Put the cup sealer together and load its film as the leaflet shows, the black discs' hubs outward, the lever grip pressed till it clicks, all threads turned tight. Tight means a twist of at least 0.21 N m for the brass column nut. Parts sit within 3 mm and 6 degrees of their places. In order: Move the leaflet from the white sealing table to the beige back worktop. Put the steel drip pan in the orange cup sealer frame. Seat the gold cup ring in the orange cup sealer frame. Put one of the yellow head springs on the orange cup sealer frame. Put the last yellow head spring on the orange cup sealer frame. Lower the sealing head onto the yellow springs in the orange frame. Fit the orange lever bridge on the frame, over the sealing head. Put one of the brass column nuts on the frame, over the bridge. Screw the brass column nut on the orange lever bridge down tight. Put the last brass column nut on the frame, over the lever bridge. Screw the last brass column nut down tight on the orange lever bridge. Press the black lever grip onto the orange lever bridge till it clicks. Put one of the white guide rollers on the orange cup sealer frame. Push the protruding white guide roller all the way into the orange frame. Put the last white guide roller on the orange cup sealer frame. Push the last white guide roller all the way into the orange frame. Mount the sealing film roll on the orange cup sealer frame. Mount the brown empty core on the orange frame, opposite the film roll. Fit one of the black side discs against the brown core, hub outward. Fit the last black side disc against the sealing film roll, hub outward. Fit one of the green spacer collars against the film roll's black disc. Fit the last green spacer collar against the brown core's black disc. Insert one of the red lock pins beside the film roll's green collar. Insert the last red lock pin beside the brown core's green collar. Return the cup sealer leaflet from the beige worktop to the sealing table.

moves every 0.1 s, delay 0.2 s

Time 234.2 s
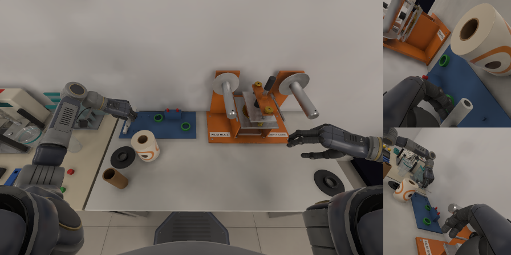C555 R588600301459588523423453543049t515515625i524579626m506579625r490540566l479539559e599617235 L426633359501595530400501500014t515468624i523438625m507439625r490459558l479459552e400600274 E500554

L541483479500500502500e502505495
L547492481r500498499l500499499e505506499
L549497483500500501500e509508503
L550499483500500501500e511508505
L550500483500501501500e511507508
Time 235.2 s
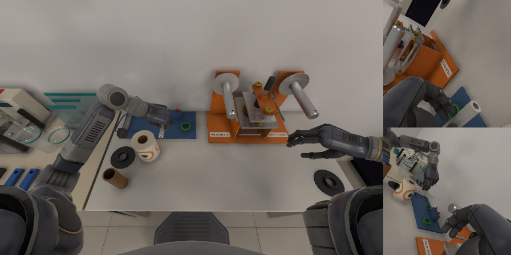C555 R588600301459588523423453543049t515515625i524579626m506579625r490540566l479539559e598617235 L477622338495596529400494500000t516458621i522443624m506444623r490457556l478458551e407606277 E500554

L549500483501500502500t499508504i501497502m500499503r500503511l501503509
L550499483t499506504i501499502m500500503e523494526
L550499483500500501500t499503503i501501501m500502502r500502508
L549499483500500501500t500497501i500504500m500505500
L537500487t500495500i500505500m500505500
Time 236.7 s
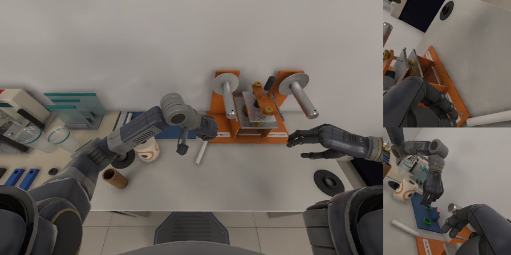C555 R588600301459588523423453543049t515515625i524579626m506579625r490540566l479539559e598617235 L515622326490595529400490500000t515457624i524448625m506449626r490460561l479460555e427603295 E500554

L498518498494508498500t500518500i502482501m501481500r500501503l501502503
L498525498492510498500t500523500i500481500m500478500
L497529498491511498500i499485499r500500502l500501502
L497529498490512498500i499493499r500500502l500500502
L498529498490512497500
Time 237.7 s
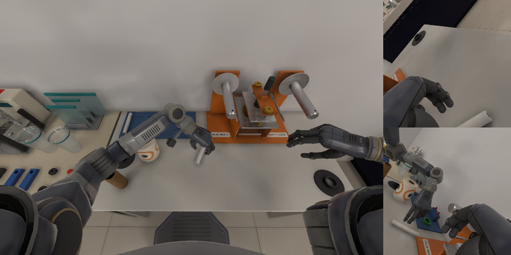C555 R588600301459588523423453543049t515515625i524579626m506579625r490540566l479539559e598617235 L514649324503600501407502536040t515481624i524425625m506425625r490460566l479461560e429609290 E500554

hold
hold
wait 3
L498500499
hold
hold
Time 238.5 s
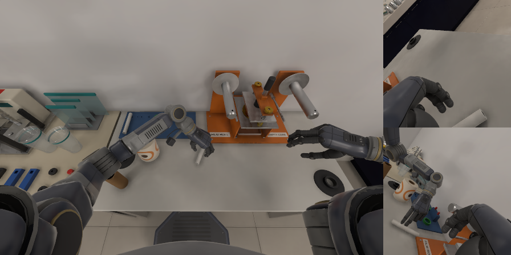C555 R588600301459588523423453543049t515515625i524579626m506579625r490540566l479539559e598617235 L514651324503600499408504539040t515481624i524425625m506425625r490459566l479461560e430609290 E500554

hold
L500508499t500495500i500504500m500505500
L500516499e501502499
L500519499t500495500i500505500m500505500
L499518500t500496500i500504500m500505500
L500514499t500496500i500504500m500505500
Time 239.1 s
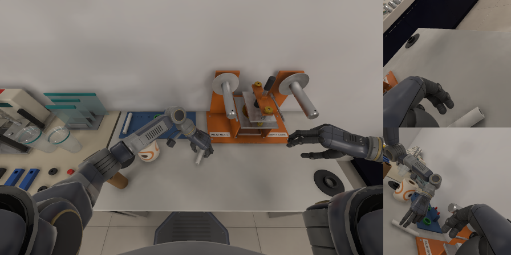C555 R588600301459588523423453543049t515515625i524579626m506579625r490540566l479539559e598617235 L514656324503600499408504539032t515477624i524429625m506430625r490459566l479461560e430610290 E500554

L500509499t500496500i500504500m500505500
L499504499t500496500i500504500m500505500
L499501499t500496500i500504500m500505500
Lt500496500i500505500m500505500
Lt499500500i500505500m500501500
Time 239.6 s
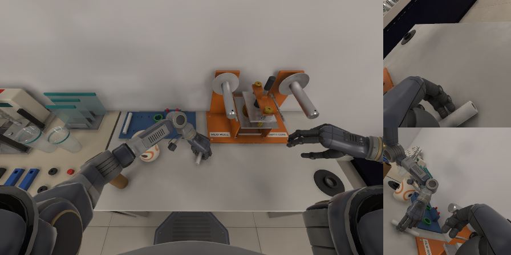C555 R588600301459588523423453543049t515515625i524579626m506579625r490540566l479539559e598617235 L514661324503600499408504539020t515471624i524435625m506437626r490459566l479461560e431611289 E500554

Li500505500m500500499
Lt500495499i499501500m500503499
Lt501490498i499502499m500506498r500500498l500500498
Lt501485496i499504498m500507498r500500497l501500497
L499498499t501485496i499506498m500507497
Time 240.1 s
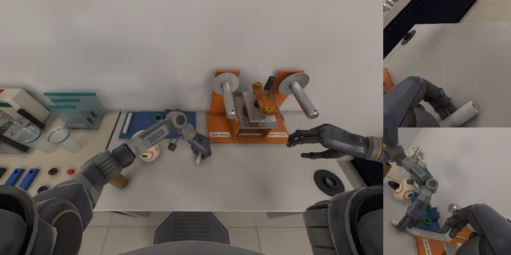C555 R588600301459588523423453543049t515515625i524579626m506579625r490540566l479539559e598617235 L514661324503600499408504539017t515471625i524439626m506439626r490459566l479461560e431611289 E500554

L500488499m499508497r500500497l501499497
L502477497500499500500r500500497
L510468490500496501500r500500497l500500498
L520465481501494503500r500500497l500500498e502492509
L528468474501492504500
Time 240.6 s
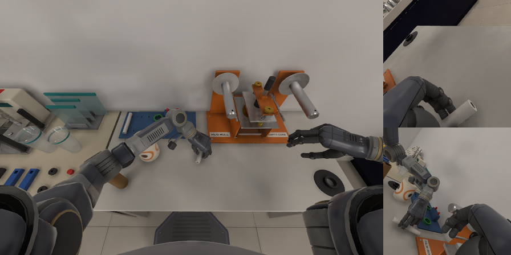C555 R588600301459588523423453543049t515515625i524579626m506579625r490540566l479539559e598617235 L515655323503600499407503537015t515469624i523439625m506440626r490459561l479460555e431610290 E500554

L534472472501490504500r500499497l500499498
L537472476501489505500
L539471483501488505500
L540470494501488504500r499499498l500499498
L540470504501488504500
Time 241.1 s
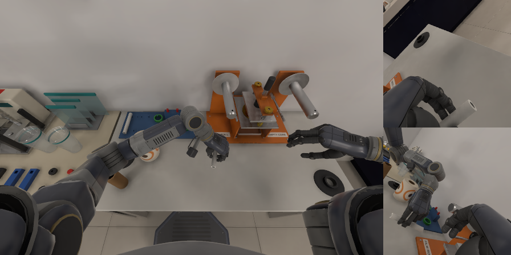C555 R588600301459588523423453543049t515515625i524579626m506579625r490540566l479539559e598617235 L533638311494600501402494520015t515469625i523439625m506440626r491459558l479459553e441604299 E500554

L539472513501489504500e541469521
L534475519501491503500e537469516
L521483522501494501500
L507492521
L500498513
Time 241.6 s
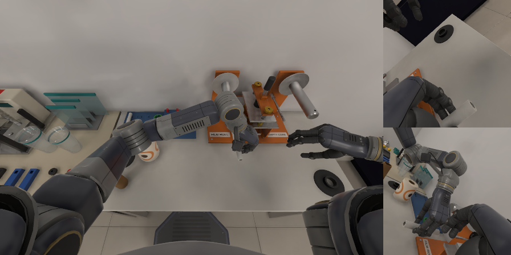C555 R587600301459588523423453543049t515515625i524579626m506579625r490540566l479539559e598617235 L553623317487599500401487501015t515469625i523439625m506440626r490458556l478458551e461590308 E500554

L498499503500500500500
hold
hold
Lt500487496m500508496r500499500
L499500499
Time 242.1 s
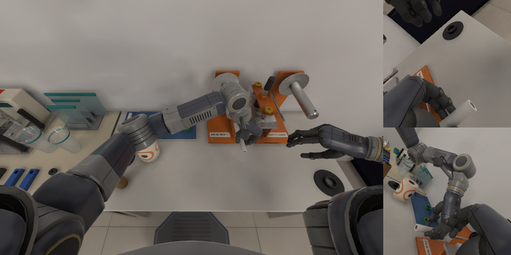C555 R587600301459588523423453543049t515515625i524579626m506579625r490540566l479539559e598617235 L554622322486599500401486500015t515469625i523439625m506440626r490458556l478458551e462589309 E500554

hold
L499500499
hold
hold
L500500503502503500500
L501500507504505500500
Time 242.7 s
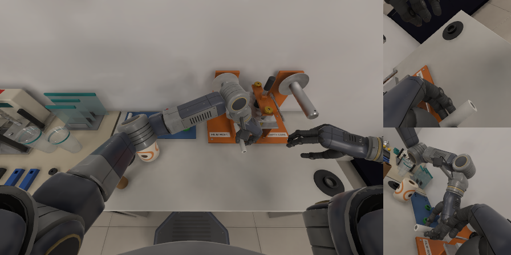C555 R587600301459588523423453543049t515515625i524579626m506579625r490540566l479539559e598617235 L554623322486599500401486500014t515469624i523439625m506440625r490457556l478458551e462589308 E500554

L500499508503504500500
L499499508
L499499511
L499499514
L499499516
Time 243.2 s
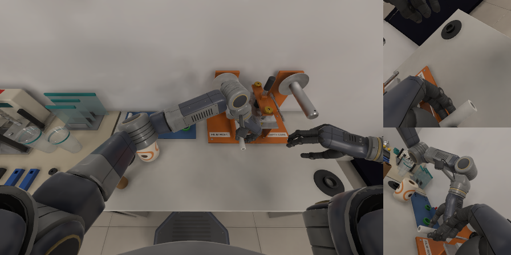C555 R587600301459588523423453543049t515515625i524579626m506579625r490540566l479539559e598617235 L554623326486599504401486505014t515469624i523439625m506440625r490457556l478458551e463587309 E500554

L499499517
L499499514
L499499510
L499499505
L499499501501500499500
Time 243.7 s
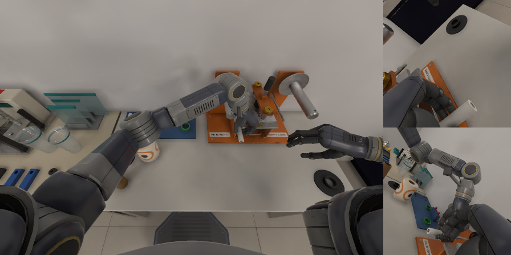C555 R587600301459588523423453543049t515515625i524579626m506579625r490540566l479539559e598617235 L554623335486599504401486505014t515469624i523439625m506440625r490457556l478458551e465585310 E500554

hold
hold
Lt499490497i500505498m500506497
Lt500497499i500502499m500502499
L499499499t500501500i500499500m500499500
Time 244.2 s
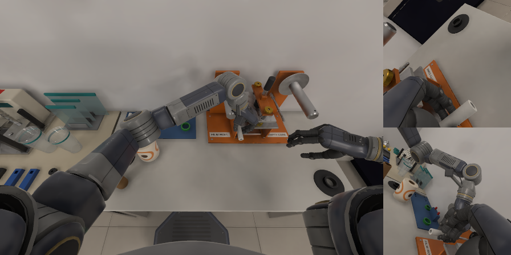C555 R587600301459588523423453543049t515515625i524579626m506579625r490540566l479539559e598617235 L554623336487599505401487504015t515469624i523439625m506440625r490457556l478458551e465585310 E500554

Lt500502500i500497500m500498500
Lt500502500i500496500m500497500
Lt500504500i500495500m500496500
Lt500503500i500495500m500494500r500500503l500502504
Lr500501504l500501503
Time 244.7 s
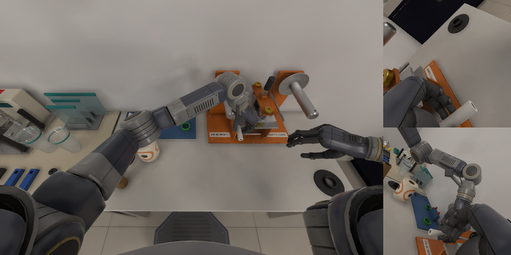C555 R587600301459588523423453543049t515515625i524579626m506579625r490540566l479539559e598617235 L554623336487599505401487504021t515473625i524436625m506437625r490457556l478458551e465585310 E500554

Lr500502507l501502506
Lr500501504l501501504
L499498499r500499503l500500503
L499495496504500500500r500500502l500500502
L499492493508500499500r500500502e493497503
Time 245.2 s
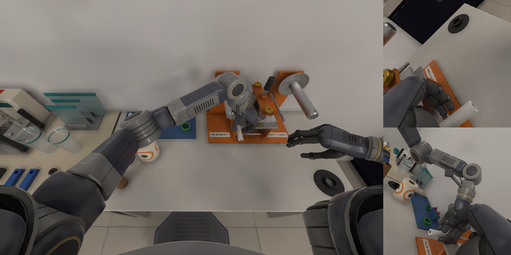C555 R587600301459588523423453543049t515515625i524579626m506579625r490540566l479539559e598617235 L554623336487599505401487504028t515475625i524432625m506432625r490459563l479461557e465585310 E500554

L498492489512500498500
L497493486515500498500r500501501l500500501
L498497483515501498500r500501501
L498500483515501498500
L498501483516501498500
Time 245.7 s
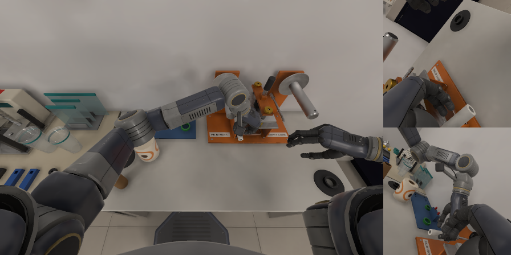C555 R587600301459588523423453543049t515515625i524579626m506579625r490540566l479539559e598617235 L554619332489596525401488502028t515475625i524432625m506432625r490459565l478461559e459586310 E500554

L498502483516500498500
L498502483516500498500
L498502483516501498500
L498502484515501498500
L498502487512500498500
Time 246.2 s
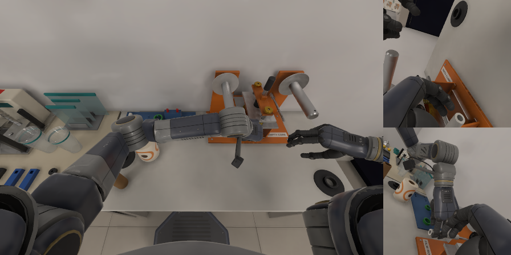C555 R588600301459588523423453543049t515515625i524579626m506579625r490540566l479539559e598617235 L554620324493585553400492500028t515475625i524432625m506432625r490460566l478461559e456591308 E500554

L499500492507500499500
hold
hold
hold
hold
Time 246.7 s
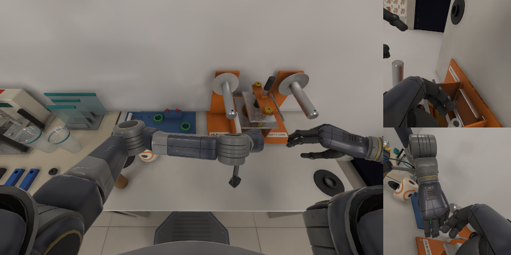C555 R588600301459588523423453543049t515515625i524579626m506579625r490540566l479539559e598617235 L553620320495576564400494500028t515475625i524432625m506432625r490460566l478461559e456593307 E500554

hold
L498499499
hold
L499499499
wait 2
L499502498507500499500t500495500i500503500m500505500e499500500
L498505496513500498500t500494500i500510500
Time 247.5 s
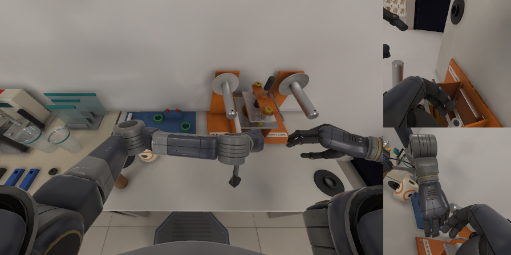C555 R588600301459588523423453543049t515515625i524579626m506579625r490540566l479539559e598617235 L553620320495576564400494500028t515475625i524432625m506432625r490460566l478461559e456593307 E500554

L498506494516501497500t500494500m500506500
L499507494518501497500t500495500i500505500m500506500
L499507495519500497500t500497500i499500500m500502500
L499507495517500497500t500495499i499502500m500502499
L499504500512501498500t500498500i500501500m500501500
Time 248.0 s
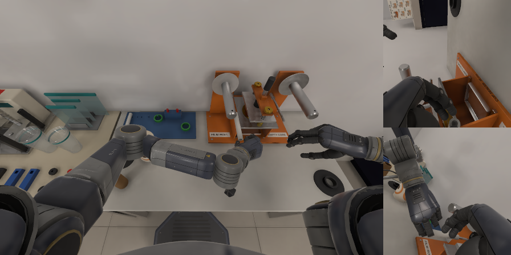C555 R588600301459588523423453543049t515515625i524579626m506579625r490540566l479539559e598617235 L553623319498554584400498499012t515467625i524440625m506440626r490460566l478461559e456598304 E500554

L499502506508501499500t500495498i500502499m500503499e499498502
L499501509t500501500i501500500m501500500
L499499511t500501500m501500500
L499498516m500499501
L499499521
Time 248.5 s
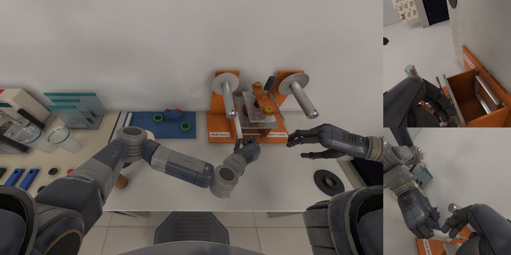C555 R588600302459588523423453543049t515515625i524579626m506579625r490540566l479539559e598617235 L553624323500542591400500500008t515464624i524442625m507442625r490460566l478461559e454598304 E500554

L499499525
L499499528
L499498528
L499498527e496490506
L499499522m500501499e498491505
